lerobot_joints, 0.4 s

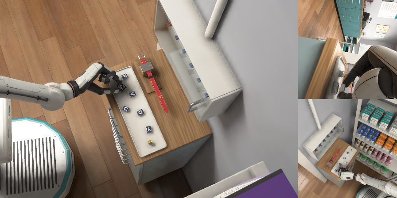R joints -8 10 136 -19 -41 -40, 657 123 40, 82 -23 -52, 28 96 3, 5, tips 22 47 176, 23 84 178, 10 64 89, -14 61 80, -31 60 72. Torso joints 577. Base. Camera 652 -423 1361, 9 33 -94, 99 -16 4
{"j1.pos": -7.8, "j2.pos": 9.6, "j3.pos": 136.1, "j4.pos": -18.8, "j5.pos": -40.7, "j6.pos": -40.2, "grip.pos": 4, "thumb_x.pos": 22.0, "thumb_y.pos": 47.5, "thumb_z.pos": 175.9, "index_x.pos": 22.7, "index_y.pos": 83.8, "index_z.pos": 177.6, "middle_x.pos": 9.6, "middle_y.pos": 63.8, "middle_z.pos": 89.0, "ring_x.pos": -14.5, "ring_y.pos": 61.2, "ring_z.pos": 79.7, "little_x.pos": -31.4, "little_y.pos": 59.7, "little_z.pos": 72.4, "t1.pos": 577.4, "forward.pos": 0.0, "left.pos": 0.0, "turn_left.pos": 0.0}

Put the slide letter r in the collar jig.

{"j1.pos": -8.9, "j2.pos": 10.3, "j3.pos": 135.4, "j4.pos": 10.1, "j5.pos": -37.9, "j6.pos": -58.7, "grip.pos": 0, "thumb_x.pos": 22.9, "thumb_y.pos": 60.0, "thumb_z.pos": 172.0, "index_x.pos": 24.4, "index_y.pos": 71.6, "index_z.pos": 173.4, "middle_x.pos": 9.6, "middle_y.pos": 64.4, "middle_z.pos": 89.1, "ring_x.pos": -14.7, "ring_y.pos": 62.0, "ring_z.pos": 79.5, "little_x.pos": -30.8, "little_y.pos": 59.7, "little_z.pos": 72.4, "t1.pos": 577.4, "forward.pos": 0.1, "left.pos": -0.2, "turn_left.pos": 0.0}
